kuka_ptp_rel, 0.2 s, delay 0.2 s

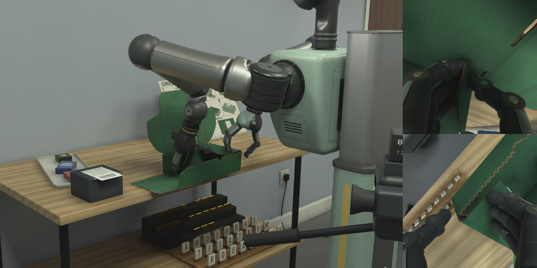R joints 104 37 -104 134 -65 -11 134, 427 -66 838, 23 25 -94, 59 73 34, 52, tips 0 -35 145, 23 32 146, 0 34 147, -23 36 147. L joints 107 28 -120 118 -65 -18 112, 525 138 786, 36 5 -93, -41 90 -12, 0, tips 0 5 143, 23 -13 145, 0 -10 146, -23 -8 147. Torso joints 610. Base. Camera -769 1263 1302, 70 -68 -22, -69 -72 1

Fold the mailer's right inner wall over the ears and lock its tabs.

R: PTP_REL {A1 -0.24, A2 -2.84, A3 0.23, A4 -0.99, A5 -1.18, A6 -0.98, A7 6.07}
R: GRIP(49.8)
R: SET_ring({ring_x 0.0, ring_y -1.4, ring_z -0.6})
L: PTP_REL {A1 -0.10, A2 -0.08, A3 -0.03, A4 -0.09, A5 0.03, A6 -0.07, A7 0.00}
SET_base({forward 0.0, left -0.2, turn_left -0.05})
